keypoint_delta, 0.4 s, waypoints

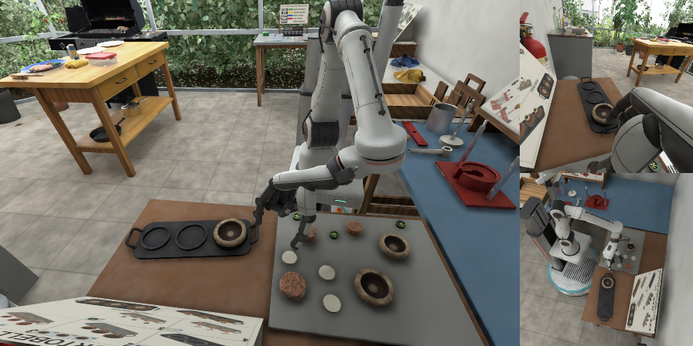R 27 475 371, -31 88 -36, -77 -1 63, 58, tips 22 12 177, 22 122 178, 9 62 105, -14 57 93, -30 55 84. Camera 580, -2 63 78, 100 3 0

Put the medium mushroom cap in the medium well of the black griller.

R616503447548499500515500462t500498500i500500500m500501500r499500500l501500500
